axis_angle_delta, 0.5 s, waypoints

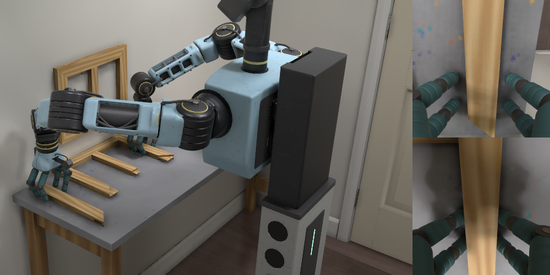R 506 -118 15, -1 0 -100, 1 -100 0, 29, tips 19 -23 130, 19 23 130, -19 23 130, -19 -23 130. L 540 255 18, 0 0 -100, 2 100 0, 53, tips 18 35 131, 19 -34 131, -19 -34 131, -19 35 131. Base. Camera -636 1265 967, 49 -75 -45, -83 -56 5

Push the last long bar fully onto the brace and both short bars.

right position: 0.1 0.0 -0.1; rotation: 0.76 0.47 0.45 0.1; gripper: 1.4; thumb: 0.0 2.2 -0.8; index: 0.0 -3.8 -2.1; middle: 0.0 -3.7 -1.9; ring: 0.0 3.6 -1.9
left position: 0.0 0.0 -0.2; rotation: 0.19 -0.96 -0.21 0.1; gripper: 2.9; thumb: 0.1 -1.2 0.0; index: 0.0 1.2 0.0; middle: 0.0 1.2 0.0; ring: 0.0 -1.2 0.0
base: 0.0 0.0 0.0
